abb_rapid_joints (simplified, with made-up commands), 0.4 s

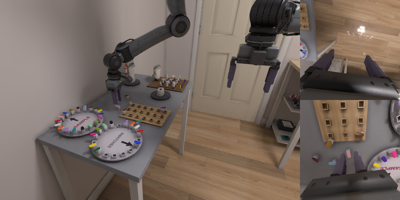R joints -21 -10 54 91 -31 -68 58, 133 -464 65, 0 0 -100, 99 14 0, 26. L joints -3 32 -66 130 45 -103 25, 202 100 265, 0 0 -100, 0 100 0, 94. Torso joints 742. Base. Camera 772 13 477, -81 -36 -47, -40 92 -2
T_ROB_R: MoveAbsJ [-21.2,-10.1,53.9,91.4,-31.2,-67.7,57.5], v10, fine, tool0;
T_ROB_R: g_MoveTo 26.2;
T_ROB_L: MoveAbsJ [-3.2,31.6,-66.0,129.8,45.3,-103.1,24.9], v10, fine, tool0;
T_ROB_L: g_MoveTo 94.0;
Set_torso [741.9];
Set_base [0.0,0.0,0.0];

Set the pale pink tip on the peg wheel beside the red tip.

T_ROB_R: MoveAbsJ [-21.6,-9.8,54.6,91.2,-32.7,-67.2,56.5], v20, fine, tool0;
T_ROB_L: MoveAbsJ [-3.2,31.6,-66.0,129.8,45.2,-103.1,25.0], v10, fine, tool0;
Set_base [-0.2,-0.2,0.0];
